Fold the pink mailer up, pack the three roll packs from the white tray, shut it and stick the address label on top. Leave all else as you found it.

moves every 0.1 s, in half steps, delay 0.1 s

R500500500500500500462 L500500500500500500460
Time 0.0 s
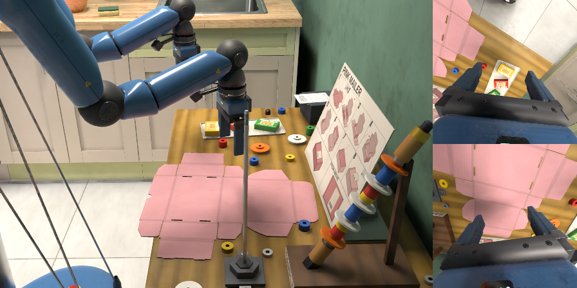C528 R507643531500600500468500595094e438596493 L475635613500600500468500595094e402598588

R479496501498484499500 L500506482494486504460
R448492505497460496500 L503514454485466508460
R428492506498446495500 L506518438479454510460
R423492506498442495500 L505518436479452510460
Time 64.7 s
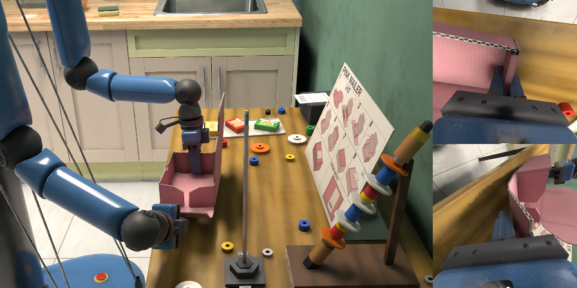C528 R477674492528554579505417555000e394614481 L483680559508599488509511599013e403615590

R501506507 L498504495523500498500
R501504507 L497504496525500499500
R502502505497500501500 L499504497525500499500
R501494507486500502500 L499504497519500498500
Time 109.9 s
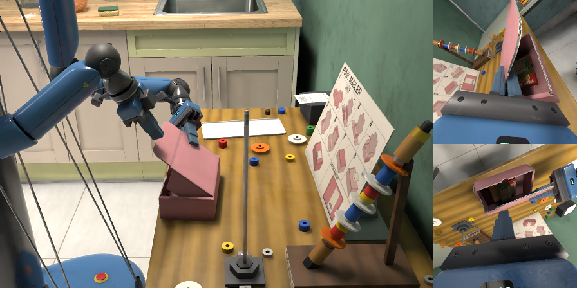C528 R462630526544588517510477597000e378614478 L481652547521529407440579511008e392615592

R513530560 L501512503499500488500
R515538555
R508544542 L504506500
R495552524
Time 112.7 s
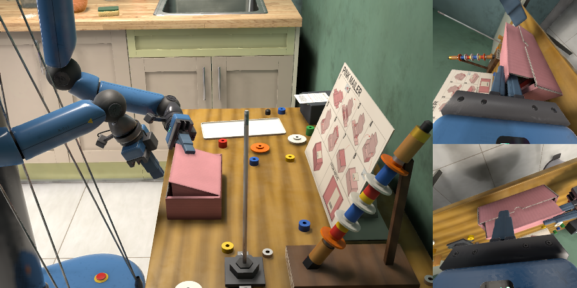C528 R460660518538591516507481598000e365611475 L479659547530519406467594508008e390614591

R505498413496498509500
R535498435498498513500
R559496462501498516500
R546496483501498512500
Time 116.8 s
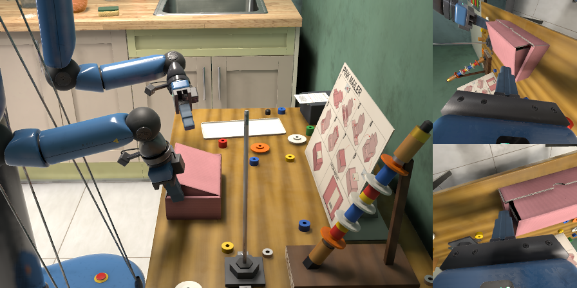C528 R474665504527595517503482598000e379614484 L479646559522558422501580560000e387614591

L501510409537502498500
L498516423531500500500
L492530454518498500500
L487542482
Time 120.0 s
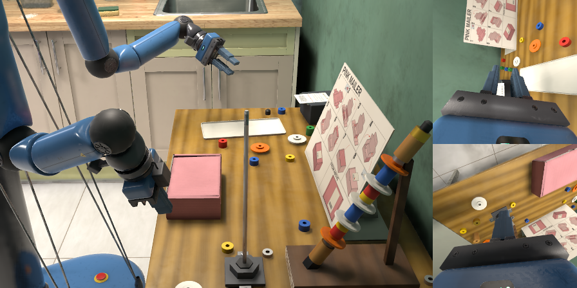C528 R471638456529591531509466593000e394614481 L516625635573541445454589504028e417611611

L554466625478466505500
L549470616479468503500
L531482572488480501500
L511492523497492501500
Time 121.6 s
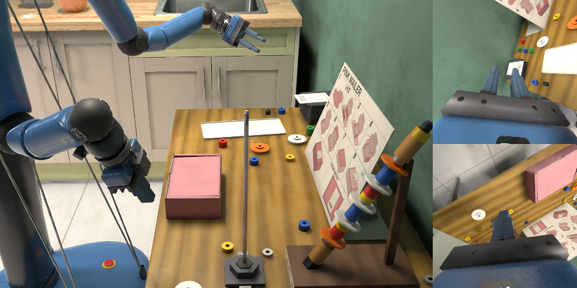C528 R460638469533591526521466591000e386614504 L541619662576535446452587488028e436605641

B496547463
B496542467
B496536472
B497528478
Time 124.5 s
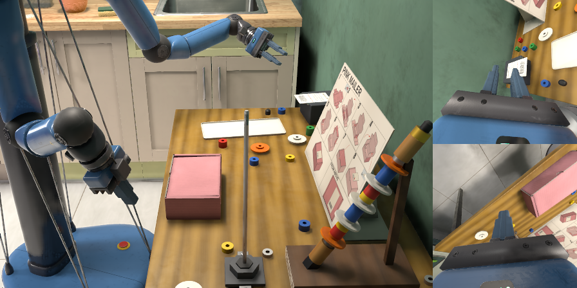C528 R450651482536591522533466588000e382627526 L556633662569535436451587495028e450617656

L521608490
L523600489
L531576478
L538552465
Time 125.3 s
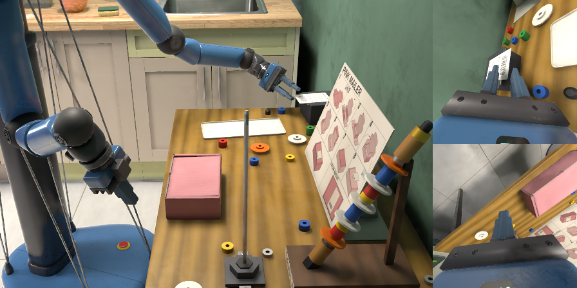C528 R450651482536591522533466588000e382627526 L569661653569535437450587495028e462610657

L500490500
L499484502
hold
hold
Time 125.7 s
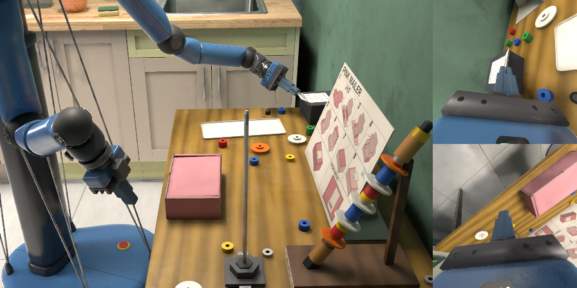C528 R450651482536591522533466588000e382627526 L569659652569534436451587495000e462611656

L497504501
hold
R500498500
R505498503498496499530 L497502501
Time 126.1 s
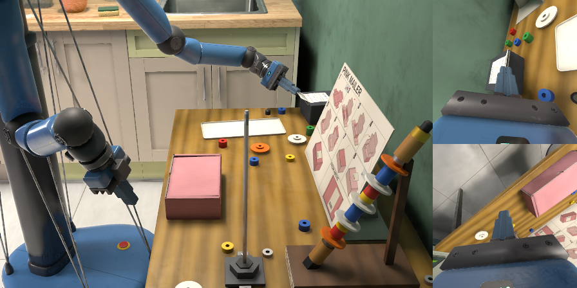C528 R450651482536591522533466588000e382627526 L569659652569534436451587494000e462611656

R534496517491480500500 L491494500
R563494531484460501500 L482484500
R577494538481452502500 L476472499501500503500
R579494539481452502500 L477462497
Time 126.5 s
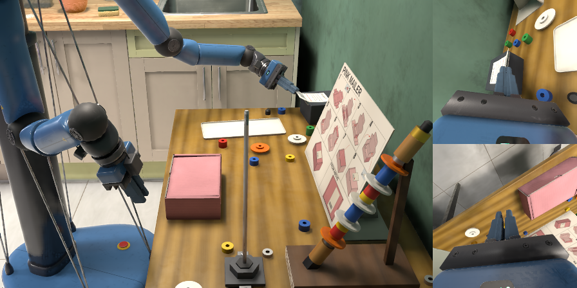C528 R459650486531593521515473595023e388626523 L567656653569535436451587495000e457614654

R577492538482450500500 L477456497
R577492538482450500500 L472450497
R577492538482452500500 L460440491
R577492538480452499500 L445436480
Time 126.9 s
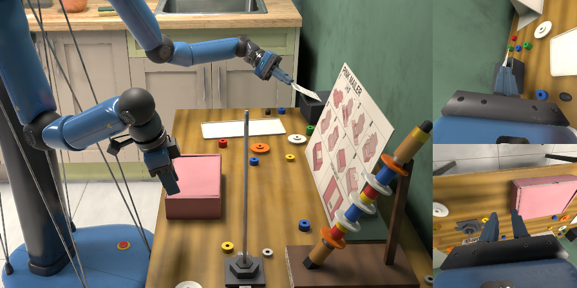C528 R477648495523596518478487597030e401623520 L561646652569536437450586495000e449619651

R578492537480450499500 L435454447498502499500
R572494534482454500500 L429480413498504499500
R546496521488472501500 L427496395
L427500390500504500500
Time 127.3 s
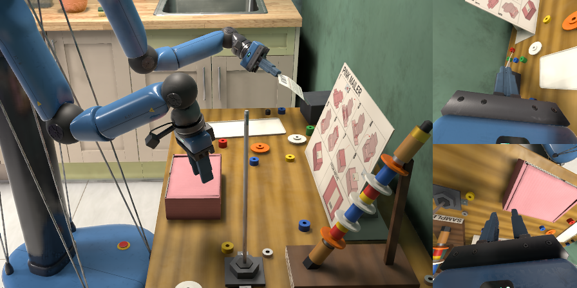C528 R493647503517598512446500584030e413619520 L547638638568536436450586495000e432625640

L426500389500506500500
L425500391498506499500
L426502394498506499500
L427502395
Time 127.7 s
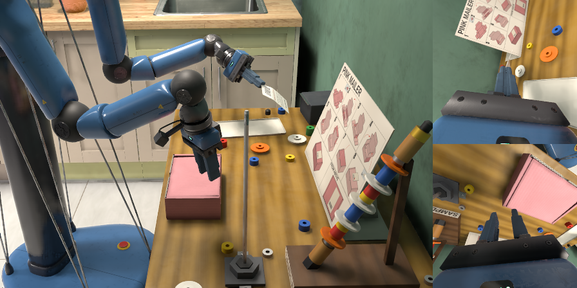C528 R493647503517598511445500584030e413619520 L530638614566536434450586497000e413627632

L428502393498504499500
L428502393498504499500
L426502392500506500500
L426500392
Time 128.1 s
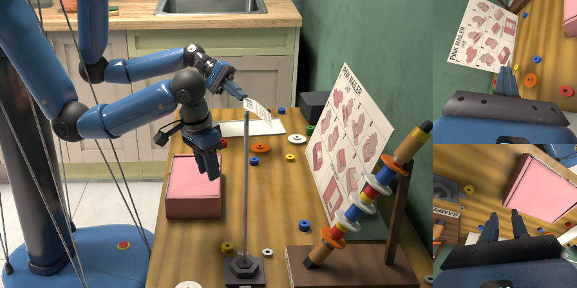C528 R493647503517598511445500584030e413619520 L515639590564536432450586498000e396625635

L427500395500504500500
L428502393498504499500
L428504393498506499500
L426502392
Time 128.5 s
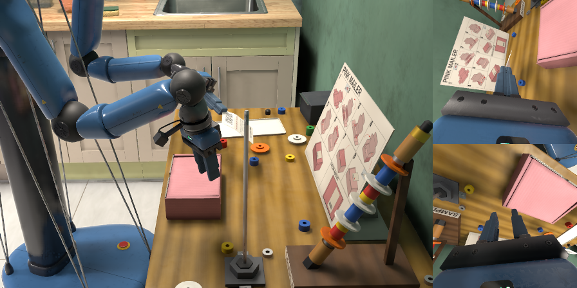C528 R493647503517598511445500584030e413619520 L499639567562536430450587499000e393623647

L427500390500504500500
L428500388500506500500
L428502388
L431504396499504502500
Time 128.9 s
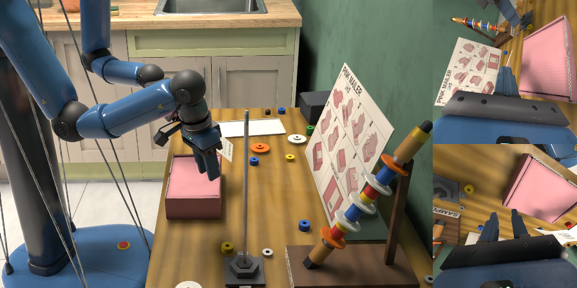C528 R493647503517598511445500584030e413619520 L483639543560535428450587501000e405625650

L456502436
L487500478
hold
hold
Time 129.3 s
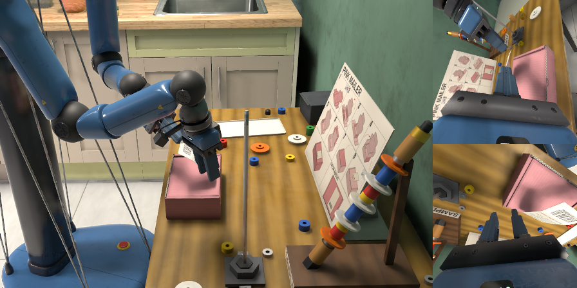C528 R493647503517598511445500584030e413619520 L476639532559535428450587501000e409626647

hold
hold
R500500500
L497500501
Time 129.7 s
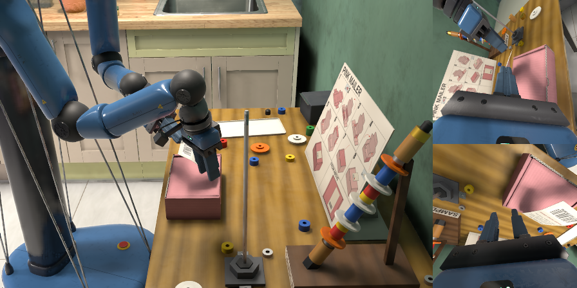C528 R493647503517598511445500584030e413619520 L476639532559535427450586501000e409626647

hold
hold
hold
R505502538504500497500 L501524498
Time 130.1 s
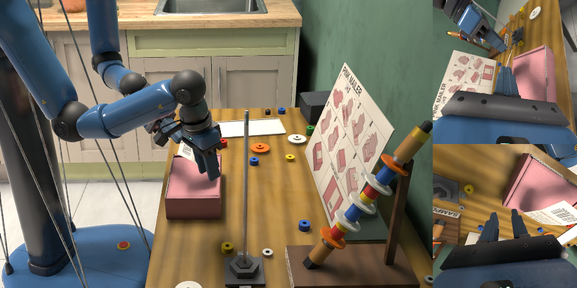C528 R493647503517598511445500584030e413619520 L476639532559535427450586501000e409626647

R511506577505500494500 L500546496
R512508593504500491500 L497548496
R512512589505500489500 L493542501
R508536569 L487540503
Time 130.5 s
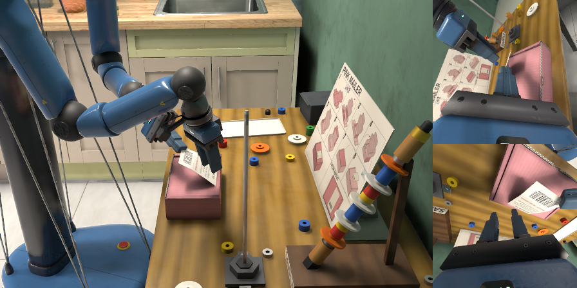C528 R495649519522597514445500584030e409621526 L475648531559535427450586501000e409626647

R505554547504500497500 L482538500
R502540523 L485536499
R501516507 L488536501
R500522500 L491534500
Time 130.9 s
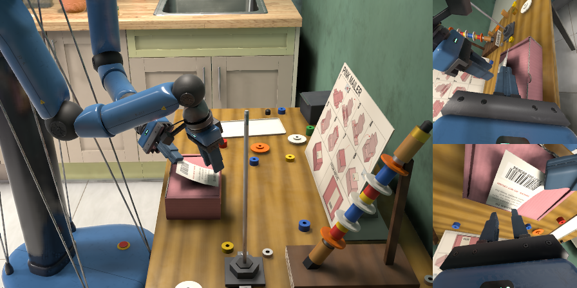C528 R496657527524596516445500584030e406622528 L472656531559535427450586501000e410626648

R500538500 L491530500
R498538499 L496518500
R498526499 L497506501
hold
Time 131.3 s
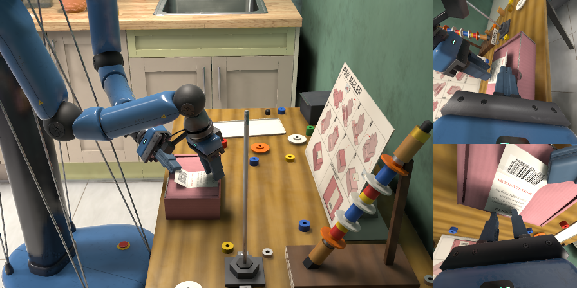C528 R496664528524596516445500584030e404623529 L471661531559535427450587501000e410626648

R500508500
hold
hold
L501500498500500500500
hold
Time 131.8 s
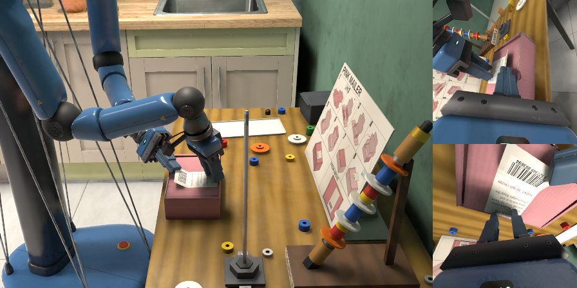C528 R496664528525596516445500584030e404623529 L471661531559534427451587501000e410626648

hold
hold
L501500498500500500500
hold
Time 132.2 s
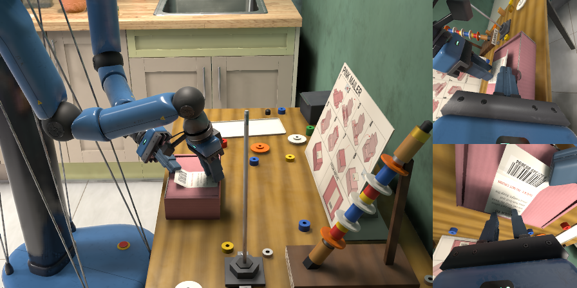C528 R496664528525596515445501584030e404623529 L471661531560534427451587501000e410626648

hold
hold
L501500498500500500510
L501500498500500500509
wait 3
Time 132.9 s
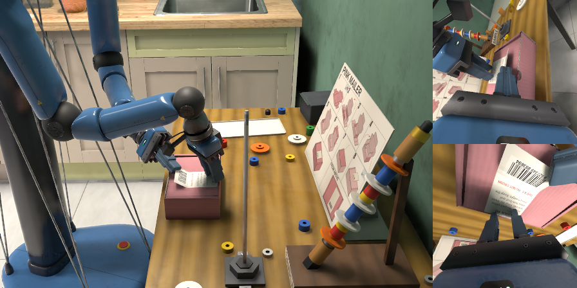C528 R496664528525596515445501584030e404623529 L471661531560534427451587501004e410626648

hold
L500500504
L498500526501500503500
L496500547
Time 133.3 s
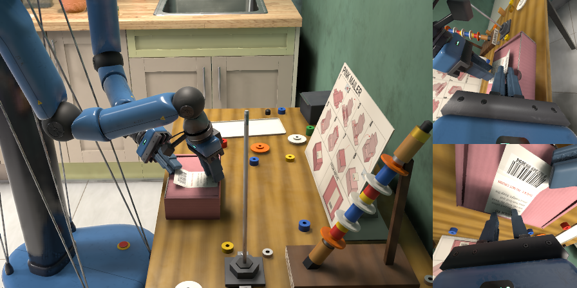C528 R496664528525596516445500584030e404623529 L471661532560534427451587501008e409625650

L505500552
L519498543
L538498521
L547502504
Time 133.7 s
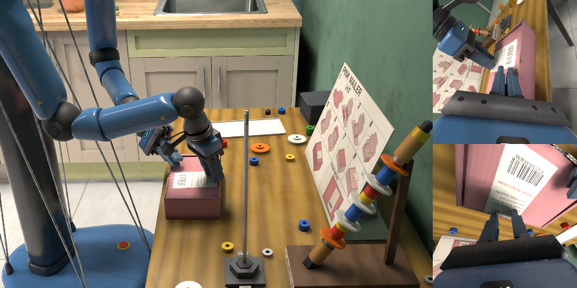C528 R496664528525596515445501584030e404623529 L473661542559535427450587501008e404624654

L535514497
R496508500 L514524498
R479508501 L502522501502500501500
R464510500
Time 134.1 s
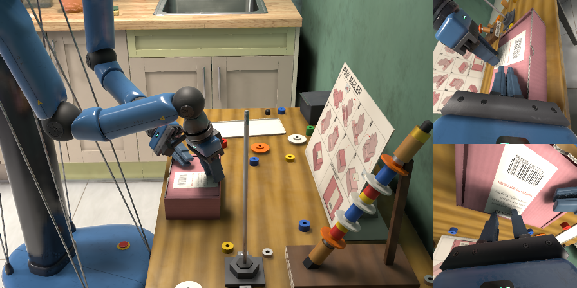C528 R496664528525596515445501584030e403623529 L479662542559534427451587500006e404624652

R455510500
R453510501
R451510500 L504516500
R453510501
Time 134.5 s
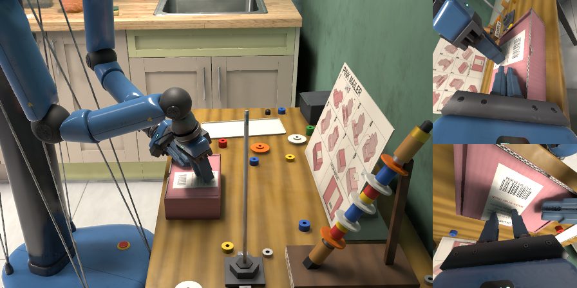C528 R487664528526595516445501584030e394626530 L478662542559534427451587500007e404624652

R453510501
R453510499
R455510500
R460510500
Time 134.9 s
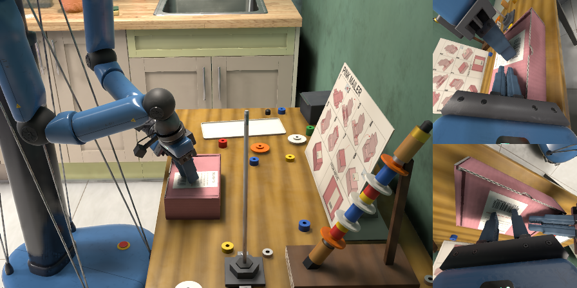C528 R478664528526595516445501584030e385627531 L478662542559534427451587500006e404625652

R473510500
hold
hold
hold
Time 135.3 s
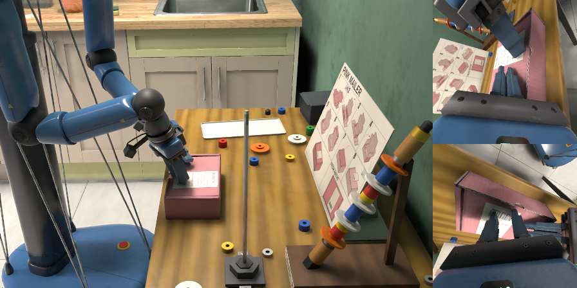C528 R474665528526595516445501584030e382627531 L478662542559533427451587500006e404625652

R493466492 L504486500
R490428484503502504530 L504458504504500502540
R499430475509510504500 L499444524502500501540
R505456467516518508500 L493444550500500500540
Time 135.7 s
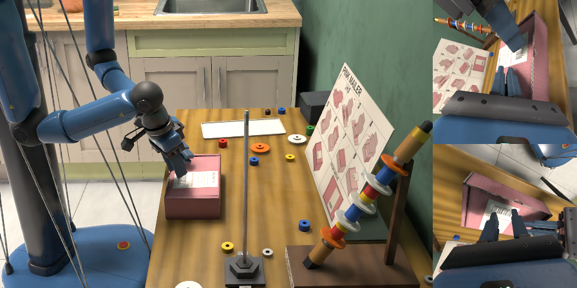C528 R473655526525595517446499584030e385627530 L479657543559535427450587501008e402624654

R513470455520524510500 L494444562500500500540
R518476446521524511500 L496446563500500500540
R519478440521526511500 L497448561500500500528
R520478438521526508500 L497452555
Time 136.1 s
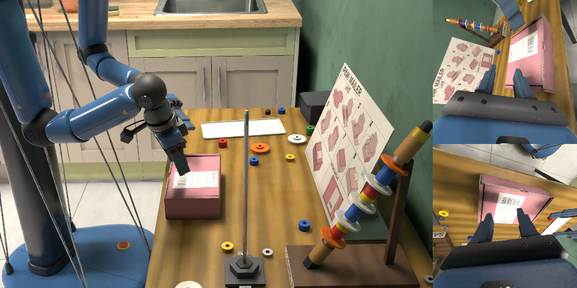C528 R476649516521594527462482591060e396625525 L478645557559535427450586502054e391619661

R520476441521528504500 L497470532
R522476442520530501500
R523476440520530501500
R521476439519528503500
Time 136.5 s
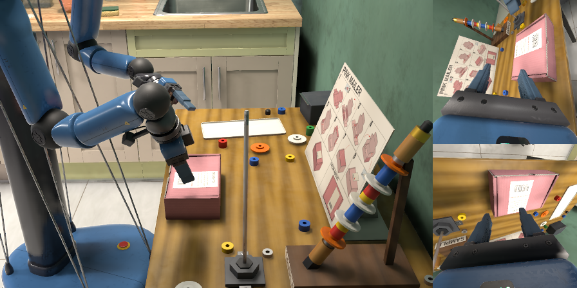C528 R480644503526589537483466593060e403622517 L477639562559535427450586502060e387618662

R521476439521528504500 L500500500
R520478445521526504500
R512486466513516502500
hold
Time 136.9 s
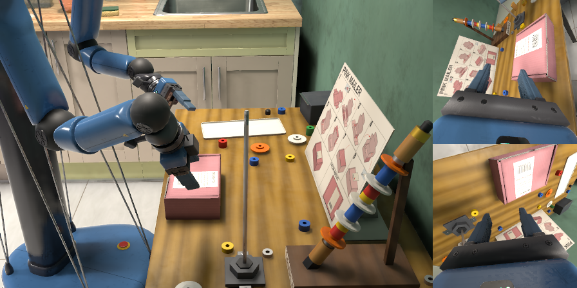C528 R485639490531584545502452588060e407619509 L477639562559535427450586501060e387618662

R500498500
hold
hold
hold
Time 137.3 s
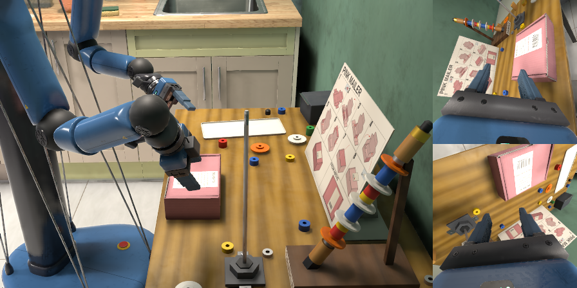C528 R485639490532584545503452588060e407619509 L477639562559535427450586501060e387618662

hold
hold
hold
hold
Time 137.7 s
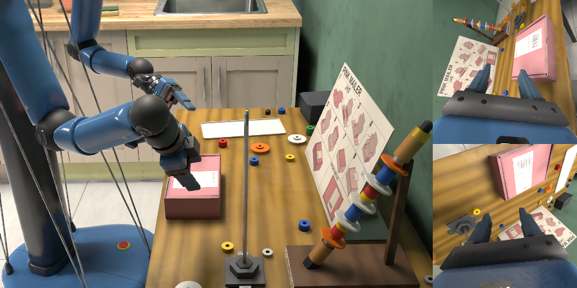C528 R485639490532584545503452588060e407619509 L477639562559535427450586501060e387618662

hold
hold
hold
hold
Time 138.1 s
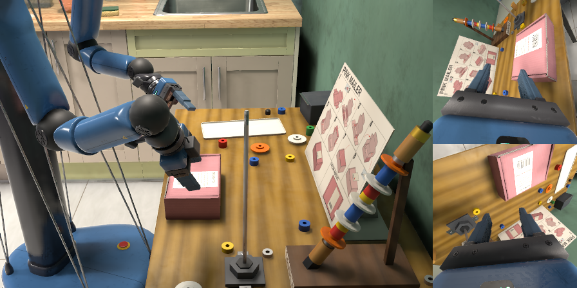C528 R485639490532584545503452588060e407619509 L477639562559535427450586501060e387618662

hold
hold
hold
hold
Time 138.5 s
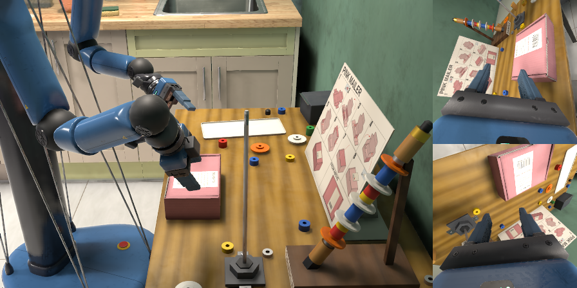C528 R485639490532584545503452588060e407619509 L477639562559535427450586501060e387618662

done
